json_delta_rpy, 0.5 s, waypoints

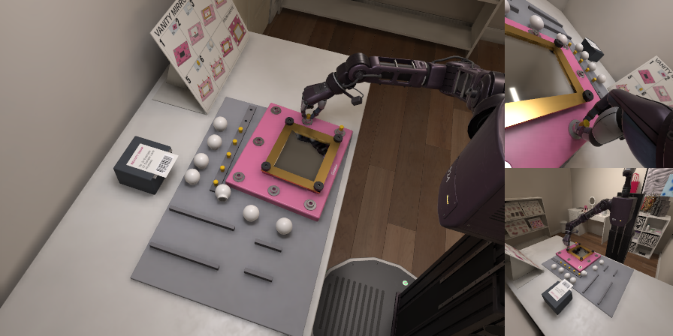R 441 -324 57, 9 2 -100, 90 43 9, 3, tips 16 29 104, 14 50 105, 6 38 52, -8 36 47, -18 35 43. Base. Camera 374 517 943, 15 -55 -82, -95 -32 4

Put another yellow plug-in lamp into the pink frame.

{"arm": {"position": {"x": -0.4, "y": -0.5, "z": -0.6}, "grip": 0.11, "thumb": {"thumb_x": -1.9, "thumb_y": -4.8, "thumb_z": 0.0}, "index": {"index_x": 0.9, "index_y": 4.2, "index_z": -0.2}, "middle": {"middle_x": 0.0, "middle_y": -1.0, "middle_z": 4.0}, "ring": {"ring_x": 0.1, "ring_y": -2.1, "ring_z": 3.1}, "little": {"little_x": 0.3, "little_y": 0.0, "little_z": 0.1}}, "base": {"forward": -0.1, "left": -0.1, "turn_left": 0.0}}
